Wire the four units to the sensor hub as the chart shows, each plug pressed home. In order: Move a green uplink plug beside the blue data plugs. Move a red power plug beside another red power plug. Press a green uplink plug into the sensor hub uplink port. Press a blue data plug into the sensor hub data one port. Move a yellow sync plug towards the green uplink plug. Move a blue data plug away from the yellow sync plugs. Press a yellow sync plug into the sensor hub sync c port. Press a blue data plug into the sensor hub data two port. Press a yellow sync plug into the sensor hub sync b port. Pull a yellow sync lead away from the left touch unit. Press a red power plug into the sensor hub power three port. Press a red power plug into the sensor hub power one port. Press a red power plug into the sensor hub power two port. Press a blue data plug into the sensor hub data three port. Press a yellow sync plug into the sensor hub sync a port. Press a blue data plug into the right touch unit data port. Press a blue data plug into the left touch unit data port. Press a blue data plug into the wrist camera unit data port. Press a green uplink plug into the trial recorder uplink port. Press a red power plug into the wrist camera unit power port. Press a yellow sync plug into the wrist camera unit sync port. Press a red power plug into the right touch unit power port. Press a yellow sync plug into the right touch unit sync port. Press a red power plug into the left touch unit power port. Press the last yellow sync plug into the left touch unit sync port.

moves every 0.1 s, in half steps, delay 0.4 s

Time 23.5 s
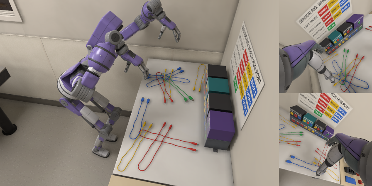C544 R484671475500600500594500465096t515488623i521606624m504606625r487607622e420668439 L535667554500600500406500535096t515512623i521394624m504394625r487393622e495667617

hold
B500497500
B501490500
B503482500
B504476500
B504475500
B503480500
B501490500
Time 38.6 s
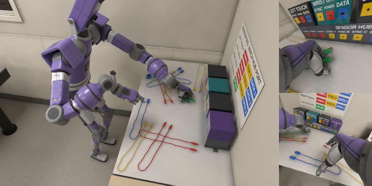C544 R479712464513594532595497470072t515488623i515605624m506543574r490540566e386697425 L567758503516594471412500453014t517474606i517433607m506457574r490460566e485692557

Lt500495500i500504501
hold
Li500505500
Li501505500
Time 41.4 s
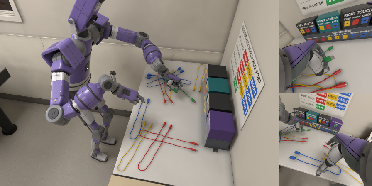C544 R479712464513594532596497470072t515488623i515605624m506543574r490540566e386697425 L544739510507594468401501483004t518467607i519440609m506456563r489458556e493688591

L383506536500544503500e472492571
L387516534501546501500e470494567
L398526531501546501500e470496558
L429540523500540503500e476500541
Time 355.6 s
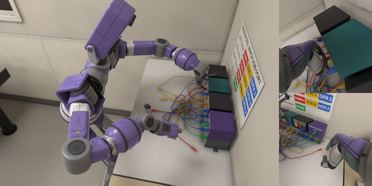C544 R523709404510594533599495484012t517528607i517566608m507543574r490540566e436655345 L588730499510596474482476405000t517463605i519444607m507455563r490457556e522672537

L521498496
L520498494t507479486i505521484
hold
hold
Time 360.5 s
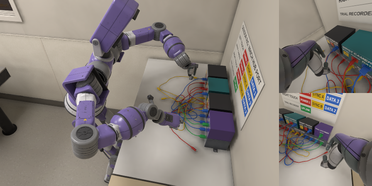C544 R527709418510594533599495485012t517528607i517566608m507543574r490540566e440654358 L574717516519598489445501417010t517471606i518435607m507456574r490460566e519660568

L466510494497564500500
L466508494496562499500
L465508493494564500500
L466508494496562501500
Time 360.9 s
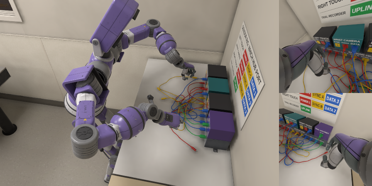C544 R527709418510594533599495485012t517528607i517566608m507543574r490540566e440654358 L567719514512597480414501450010t517471606i518435607m507456574r490460566e510661581

L466508494496564501500e465492524
L467508493496562501500
L467506493496562501500
L467508493497564503500
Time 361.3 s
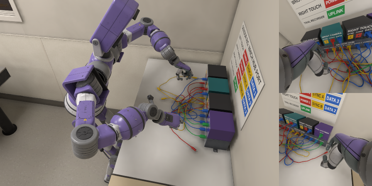C544 R527709418510594533599495485012t517528607i517566608m507543574r490540566e440654358 L558721513501597474400500499010t517471606i518435607m507456574r490460566e498663593

L467508493497564503500
L469512492497564503500
L469516492497564503500
L469520492499564501500
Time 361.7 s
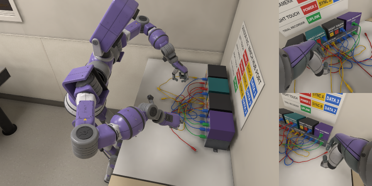C544 R527709418510594533599495485012t517528607i517566608m507543574r490540566e440654358 L551722511490596474408500538010t517471606i518435607m507456574r490460566e493661595

L469528492499564501500
L469540492499564504500
L472554492499562504500e542522466
L479566493499552501500e542522463
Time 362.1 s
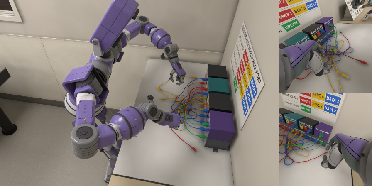C544 R527709418510594533599495485012t517528607i517566608m507543574r490540566e440654358 L543725510476595481438500579010t517471606i518435607m507456574r490460566e496663594

L484570496500542500500e535528465
L490560499501528501500
L496546499501516501500
L500524500500506500500
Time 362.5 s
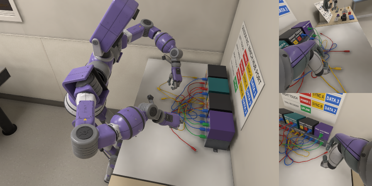C544 R527710418509594533599495485012t517528607i517566608m507543574r490540566e440655358 L537734509469595493478500598010t517471606i518435607m507456574r490460566e504667587

hold
hold
hold
L493506499500504500500
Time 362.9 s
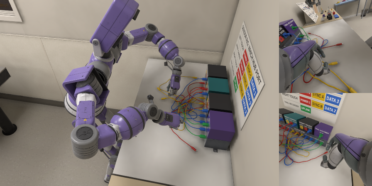C544 R527709418510594533599495485012t517528607i517566608m507543574r490540566e440655358 L535745508467594498495500600010t517471606i518435607m507456574r490460566e507672583

L486514497500510500500
L476524496500516500500
L473530496501518499500
L476536496501516499500
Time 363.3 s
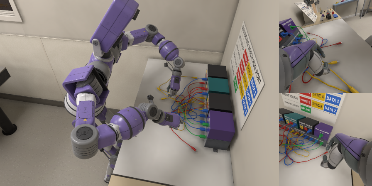C544 R527709418510594533599495485012t517528607i517566608m507543574r490540566e440655358 L535746508467595499496500600010t517471606i518435607m507456574r490460566e507672583

L484536496500512500500
L492534497500508500500
L497526500
L499520501
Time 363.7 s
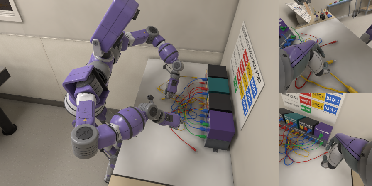C544 R527709418510594533599495485012t517528607i517566608m507543574r490540566e440655358 L530751508468595503507500600010t517471606i518435607m507456574r490460566e508674581

L500510500
hold
L500502500
hold
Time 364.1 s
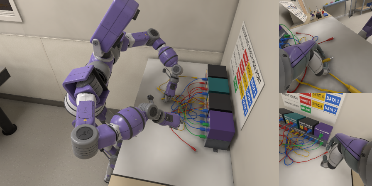C544 R527709418510594533599495485012t517528607i517566608m507543574r490540566e440655358 L529757508468595504512500599010t517471606i518435607m507456574r490460566e509678579

hold
hold
L501500501500492500500t500495500i500505500
L503502506500484500500
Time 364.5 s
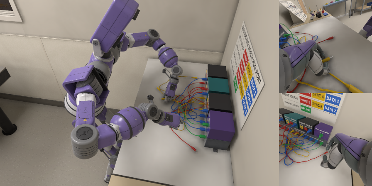C544 R527709418510594533599495485012t517528607i517566608m507543574r490540566e440655358 L529758508468595504512500599010t517471606i518435607m507456574r490460566e509679579

hold
L501500501500494500500i500505500
Li500505500
L500500500t500498500
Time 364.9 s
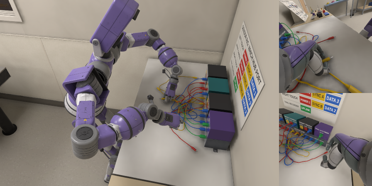C544 R527709418510594533599495485012t517528607i517566608m507543574r490540566e440655358 L529758508468595503508499600007t517469607i518437608m507456574r490460566e509679579

L500490500t501498498i501504498e501490501
L500476500t502487493i503512493m500500498r500500498e500482506
L500450500500494500500t503479487i504519486m500500497r500500497e493472516
L501428501500488500500t503477485i503521484e483464525
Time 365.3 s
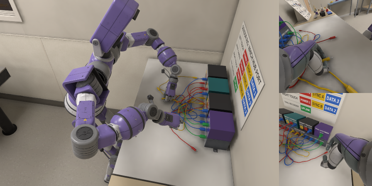C544 R527709418510594533599495485012t517528607i517566608m507543574r490540566e440655358 L529758508468595502504499600002t517466607i518443608m507456574r490460566e508678581

L508400503500472500500t504477485i501520486m500500497r500500497e470454538
L516388504501458501500i503521485m500500497r500500497e462450544
L521402504501446504500t504480488i504519487m500500497e458458542
L527424504501438504500t504478485i505521484m500500497r500500497e459468535
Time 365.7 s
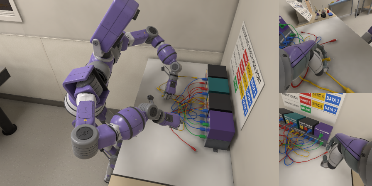C544 R527709418510594533599495485012t517528607i517566608m507543574r490540566e440654358 L529749508468595500500499600000t516464606i521445607m507456571r490460564e506673584

L531450506501434504500m500500497e463476528
L533466507501436504500m500500497r500499497
L535478507500436503500m500500497
L535486507500434503500
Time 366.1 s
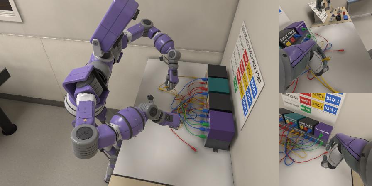C544 R527709418510594533599495485012t517528607i517566608m507543574r490540566e440655358 L534729509469594490463498593000t517464606i519444608m507456568r490460560e498664592

L535490507500434503500m500499498r500499498
L537492506500434503500
L537496506500434503500
L537500506500434503500r499499499
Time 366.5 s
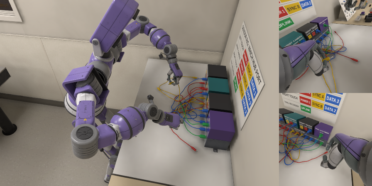C544 R527709418510594533599495485012t517528607i517566608m507543574r490540566e440654358 L540724509473594479430496571000t517464606i519444608m507456565r490459558e494662595

L537500506500434503500
L538498504500434503500e528496483
L537500503497434503500
L537500506497434503500
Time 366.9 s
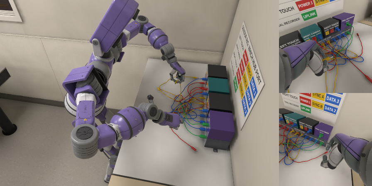C544 R527709418510594533599495485012t517528607i517566608m507543574r490540566e440654358 L548723510484593468405494532000t517464606i519444608m507455563r490458556e492661596

L537500506499434501500
L538502504499434501500
L538504501499434501500e552502450
L538506501497434503500e552500445
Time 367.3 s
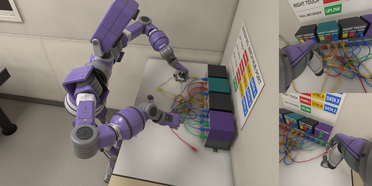C544 R527709418510594533599495485012t517528607i517566608m507543574r490540566e440655358 L557723511499593462402491480000t517464606i519444608m507455563r489457555e500662591

L542504500497434500500e552504439
L545508500497434500500e549510436
L547512499497436500500e547512433
L548516497497440500500e542512432
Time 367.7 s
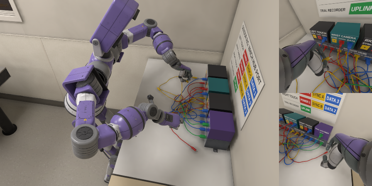C544 R527709418510594533599495485012t517528607i517566608m507543574r490540566e440654358 L565723512514592464419490443000t517464606i519444608m507455563r489457555e507663585

L547520496497450500500
L545522494499460499500
L534520494500474500500
L524516496500484500500
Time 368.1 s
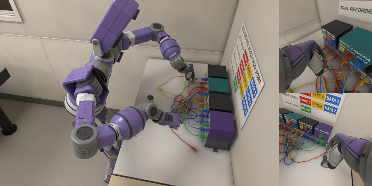C544 R527709418510594533599495485012t517528607i517566608m507543574r490540566e440654358 L575725512529591471453487413000t517464606i519444608m507455563r489457555e517664572

hold
L504502499
hold
Lt502479486m500500499
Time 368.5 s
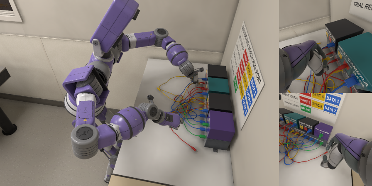C544 R527709418510594533599495485012t517528607i517566608m507543574r490540566e440655358 L583729511535591479477486404000t517464606i519444608m507455563r489457555e523668560

hold
L506500500501500504500
L510502499503500511500
L514502497503502514500
L514502497503502514500
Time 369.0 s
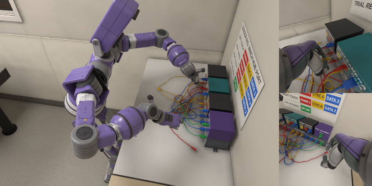C544 R527709418510594533599495485012t517528607i517566608m507543574r490540566e440655358 L584730511536591479479486403000t517464606i519444608m507455563r489457555e523668558

L514500497503502514500
L513500496503502511500
L511500497501502507500
L508500497500500503500
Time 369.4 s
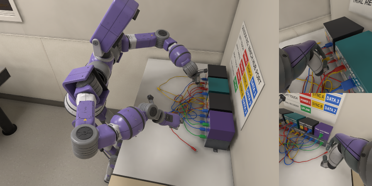C544 R527709418510594533599495485012t517528607i517566608m507543574r490540566e440655358 L586730511528594481479486403000t517464606i519444608m507455562r489457555e525668555

L507500499
L508500500
L510500499
L510498499
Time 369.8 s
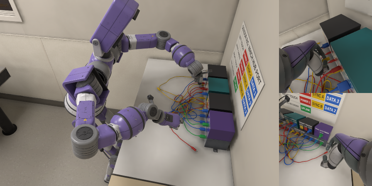C544 R527709418510594533599495485012t517528607i517566608m507543574r490540566e440655358 L588731510521596482479486403000t517464606i519444608m507455562r489457555e526668551

hold
hold
hold
hold
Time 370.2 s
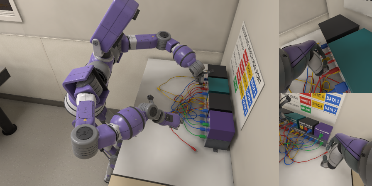C544 R527709418510594533599495485012t517528607i517566608m507543574r490540566e440655358 L590731510521596482479486403000t517464606i519444608m507455562r489457555e526668550

L503500497
L508498497500492500500
L513498496500484500500
L517498494500482500500
L518500496500486500500
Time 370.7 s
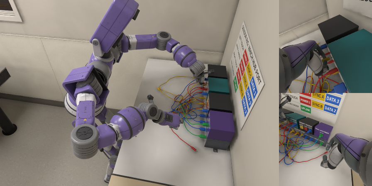C544 R527709418510594533599495485012t517528607i517566608m507543574r490540566e440655358 L590730510521596482479486403000t516464606i519444608m507455562r489457555e526668550

L521498496
L523498494500496497500
L521498496t507479486
Le503490489
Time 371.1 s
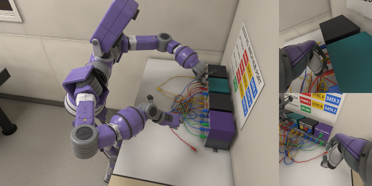C544 R527709418510594533599495485012t517528607i517566608m507543574r490540566e440655358 L592730510523596484490486401000t514463606i519444608m507455562r489457555e527669545

L514498497500502500500
hold
hold
hold
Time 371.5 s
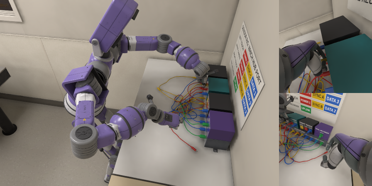C544 R527709418510594533599495485012t517528607i517566608m507543574r490540566e440655358 L594730509524596485492486401000t512463605i519444608m507455562r489457555e528669543

L504498499500500500500t506484490i504517488
L497498500t502494497i501507497
L497498500t500501500i500500501
Lt499501500i500499500
L497492500t499502499i500498499
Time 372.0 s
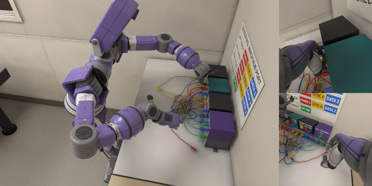C544 R527709418510594533599495485012t517528607i517566608m507543574r490540566e440654358 L594730509524596485491486401000t512463605i519444608m507455562r489457555e528668542

L493486501501500499500t500502500i500498499
L484472504504500496500t500505500i499494499m500500502r500501502
L472462506506500494500t503503501m500501506r500501505
L456452510511500494500t504502501i500497500m500502507r501502508
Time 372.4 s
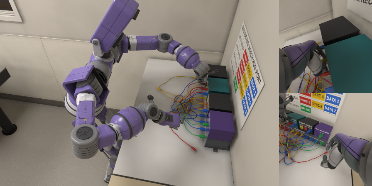C544 R527709418510594533599495485012t517528607i517566608m507543574r490540566e440654358 L594730509524596484491486401001t512465606i518442609m507455562r489457555e528668543

L446450511514498494500t504500501m500501507r501502506
L446458511516498496500t503500500m499500506r501501505
L458468509513500499500r500500503
L475482506508500500500t501500500m500500503e499484507
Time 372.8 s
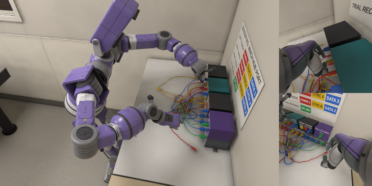C544 R527709418510594533599495485012t517528607i517566608m507543574r490540566e440654358 L588722511528595489491491401007t514469606i518436608m507456567r489459560e527664549

L490494501
Lm500500501r500500501
hold
L500500500500502500500t500502500i499498500
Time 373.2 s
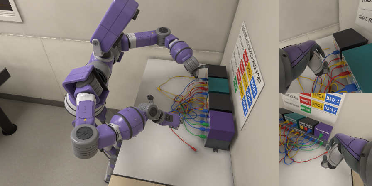C544 R527709418510594533599495485012t517528607i517566608m507543574r490540566e440655358 L579715513530595497491500400007t517469606i518437608m506457573r490460565e526661552

L496500499500512500500
L492502497500526500500
L484504493500542500500
L476506490500556500500
L467506484500560500500
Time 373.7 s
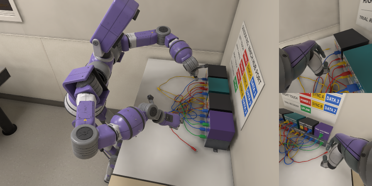C544 R527709418510594533599495485012t517528607i517566608m507543574r490540566e440655358 L579715513530595497490500401008t517470606i518436608m506457574r490460566e526660553

L462508482499564501500e472492557
L460508480499564501500e470492555
L459508479497564500500e468494555
L458512477497562500500
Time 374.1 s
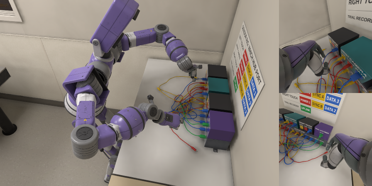C544 R527709418510594533599495485012t517528607i517566608m507543574r490540566e440655358 L575716511528595488459500409010t517471606i517435608m506457574r490460566e522660563

L458508477499564499500
L455508477500564500500
L456508476499564501500
L456508476499562501500e466498540
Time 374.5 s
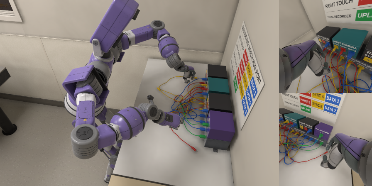C544 R527710418509594533599496485012t517528607i517566608m507543574r490540566e440655358 L567718507520595478426500432010t517471606i517435608m506457574r490460566e517659571

L456508476499564501500e469496534
L455506475497564500500e472496528
L456506476499564501500
L458504475499562501500
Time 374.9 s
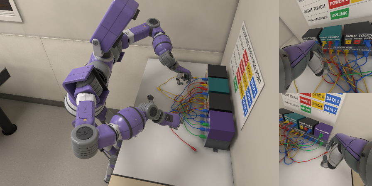C544 R527709418510594533599495485012t517528607i517566608m507543574r490540566e440654358 L557720501507595470403500478010t517471606i517435608m506457574r490460566e509660582

L456506473499564501500
L458506475499564501500
L458506475499564501500
L456508473497564503500e514484486
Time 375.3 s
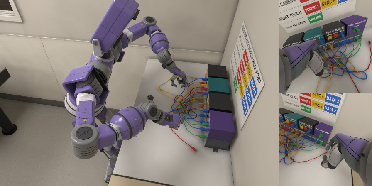C544 R527709418510594533599495485012t517528607i517566608m507543574r490540566e440655358 L548721496494595470402500518010t517471606i517435608m506457574r490460566e505659586

L456510473499564501500
L456512473499564501500
L458516475499564501500
L458522475499566501500
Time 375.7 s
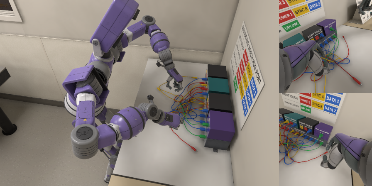C544 R527709418510594533599495485012t517528607i517566608m507543574r490540566e440655358 L537722490480595476423499564010t517471606i517435608m506457574r490460566e505658586

L459528476500564500500
L459540476500564500500
L462552476500564500500
L470564482499554501500e532542445
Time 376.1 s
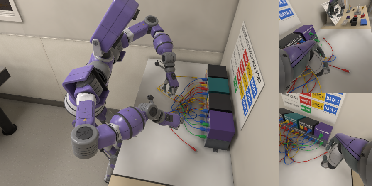C544 R527709418510594533599495485012t517528607i517566608m507543574r490540566e440654358 L527725485470595487460500591010t517471606i517435608m506457574r490460566e511659580

L479568487499542501500
L489558494500528500500
L494544497500516500500
L499522499
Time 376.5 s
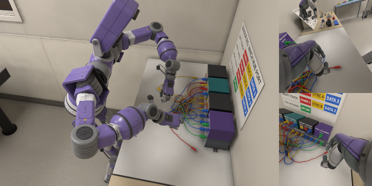C544 R527709418510594533599495485012t517528607i517566608m507543574r490540566e440654358 L519734481467594501504500600010t517471606i517435608m506457574r490460566e518667570

L500508500
hold
hold
L494506503
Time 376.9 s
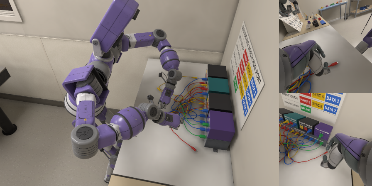C544 R527709418510594533599495485012t517528607i517566608m507543574r490540566e440654358 L517744480467594507521500598010t517471606i517435608m506457574r490460566e520673565

L486514506500498497500
L479524507500496497500
L476532507501494499500
L477538506500494500500
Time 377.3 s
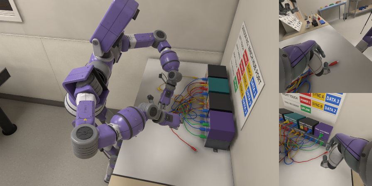C544 R527709418510594533599495485012t517528607i517566608m507543574r490540566e440654358 L517746480467594507521500598010t517471606i517435608m506457574r490460566e520673565

L484538504e497512500
L492532503
L496526501
L497520500
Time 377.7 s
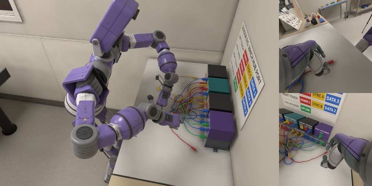C544 R527709418510594533599495485012t517528607i517566608m507543574r490540566e440654358 L512751481468595507518499598010t517471606i517435608m506457574r490460566e519675566

L500512500
hold
hold
hold
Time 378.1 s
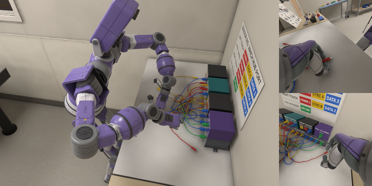C544 R527709418510594533599495485012t517528607i517566608m507543574r490540566e440654358 L511757482468595506517500598010t517471606i517435608m506457574r490460566e518678566

Lt501495500i501505500
L500502500
Lt500496500i501506500
Li500505500
Lt499499500i500505500
Lt500498500i501505500
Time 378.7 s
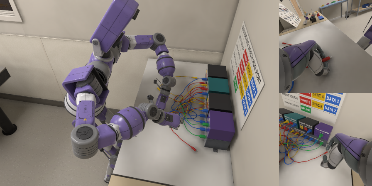C544 R527709418510594533599495485012t517528607i517566608m507543574r490540566e440654358 L511758482468595506518500598009t517470606i518436608m506457574r490460566e518679565

Lt500498498i501504497
Lt502489493i503512492m500500497r500500497
Lt503480487i504518486
Lt502483490i503515490m500500497r500500497
